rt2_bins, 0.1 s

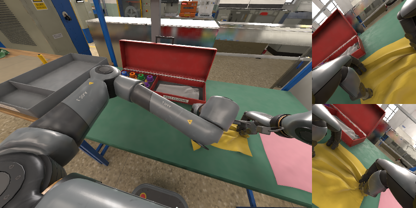R 434 -272 29, 0 1 -100, 100 8 0, 0, tips 18 38 123, 24 52 125, 6 49 125, -14 43 57. L 442 -101 17, 0 0 -100, -100 -10 0, 52, tips 17 -13 124, 27 -81 125, 6 -81 125, -13 -40 67. Base. Head 14 46. Camera 128 20 419, 68 17 -72, 25 -97 0

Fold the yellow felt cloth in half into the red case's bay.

0 128 128 128 128 128 128 255 128 128 128 128 128 128 128 128 128 128 128 128 126 128 129 128 128 128 117 128 128 128 128 128 128 128 128 129 128 128 128 128 128 128 128 128
